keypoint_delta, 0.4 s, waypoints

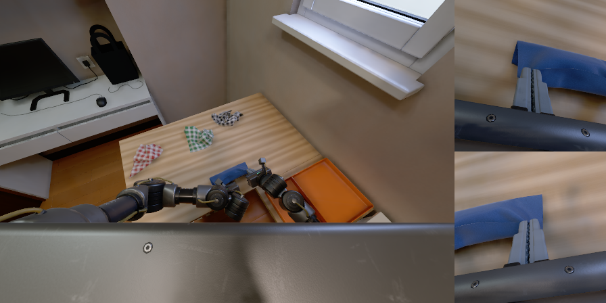R 115 717 328, -32 71 63, 89 0 46, 2. L -33 717 251, -32 71 63, 89 0 46, 2. Base. Head 0 58. Camera 780, 0 85 53, 100 0 0

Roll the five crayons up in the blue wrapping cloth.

R500501500496499497504499501 L500500500504501502496501498 B500500500
